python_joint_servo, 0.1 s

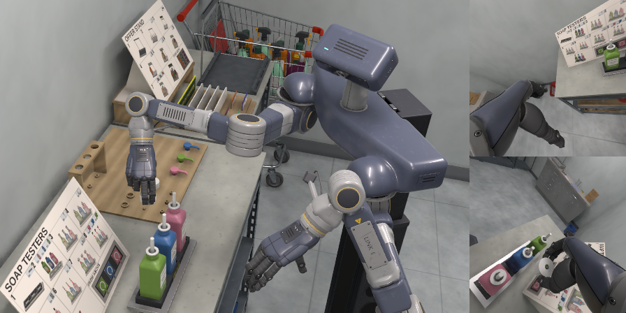R joints -37 104 94 76 -71 -106 -114, 531 -108 260, 0 -1 -100, 18 98 0, 34, tips 15 21 124, 24 70 126, 6 70 125, -10 43 56, -22 42 51. L joints 79 81 -30 116 87 -116 26, 349 351 380, 0 0 -100, -100 0 0, 96, tips 15 12 123, 21 -106 124, 4 -106 125, -13 -107 122, -28 -104 102. Torso joints 634. Base. Camera 745 1159 1286, -27 -77 -57, -95 29 6
right.servo_j([-0.644, 1.813, 1.645, 1.335, -1.243, -1.847, -1.995])
right.gripper.move(0.034)
right.move_thumb(0.015, 0.021, 0.124)
right.move_index(0.024, 0.070, 0.126)
right.move_middle(0.006, 0.070, 0.125)
right.move_ring(-0.010, 0.043, 0.056)
right.move_little(-0.022, 0.042, 0.051)
left.servo_j([1.380, 1.422, -0.523, 2.021, 1.522, -2.024, 0.455])
left.gripper.move(0.096)
left.move_thumb(0.015, 0.012, 0.123)
left.move_index(0.021, -0.106, 0.124)
left.move_middle(0.004, -0.106, 0.125)
left.move_ring(-0.013, -0.107, 0.122)
left.move_little(-0.028, -0.104, 0.102)
torso.move(0.634)
base.move(0.000, 0.000, 0.000)

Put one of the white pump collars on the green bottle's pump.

right.servo_j([-0.627, 1.809, 1.673, 1.054, -1.251, -1.905, -2.000])
right.gripper.move(0.019)
right.move_thumb(0.016, 0.039, 0.120)
right.move_index(0.023, 0.061, 0.123)
right.move_middle(0.006, 0.062, 0.123)
right.move_ring(-0.010, 0.042, 0.056)
right.move_little(-0.021, 0.041, 0.051)
left.servo_j([1.381, 1.420, -0.524, 2.022, 1.520, -2.023, 0.454])
torso.move(0.635)
